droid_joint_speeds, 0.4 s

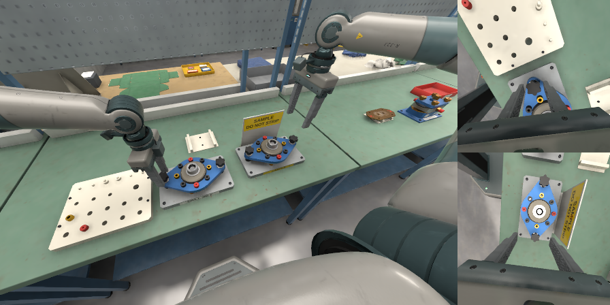R joints 134 67 -124 113 -73 91 -49, 501 -430 193, 0 0 -100, 100 0 0, 84. L joints 108 29 -111 121 97 -72 -17, 494 99 66, 0 0 -100, 97 -26 0, 51. Torso joints 675. Base. Camera 130 -27 529, 63 -22 -74, -33 -95 0

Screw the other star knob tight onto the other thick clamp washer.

[0.00, 0.00, 0.00, 0.00, 0.00, 0.00, 0.00, 0.34, 0.13, 0.04, 0.10, -0.01, 0.19, -0.11, -0.07, 0.29, 0.000, 0.000, 0.000, 0.000]
